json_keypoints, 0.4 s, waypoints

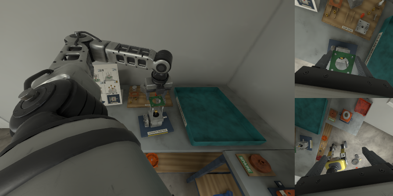R 346 -209 540, 0 0 -100, 0 -100 0, 110. L 356 347 218, 11 22 -97, 90 -44 0, 72. Base. Head 53 42. Camera 90 67 554, 45 59 -67, 80 -60 0
{"right": {"points": [346.0, -208.5, 660.2, 346.0, -143.5, 540.2, 346.0, -273.5, 540.2]}, "left": {"points": [343.0, 320.4, 334.1, 396.9, 327.0, 217.6, 314.6, 367.6, 218.0]}, "base": [0.0, 0.0, 0.000], "head": [0.924, 0.734]}

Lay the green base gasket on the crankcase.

{"right": {"points": [345.9, -208.3, 660.7, 346.0, -143.3, 540.7, 346.0, -273.3, 540.7]}, "left": {"points": [343.1, 318.1, 283.6, 395.4, 326.0, 167.2, 315.7, 363.4, 167.3]}, "base": [-0.1, 0.0, 0.000]}
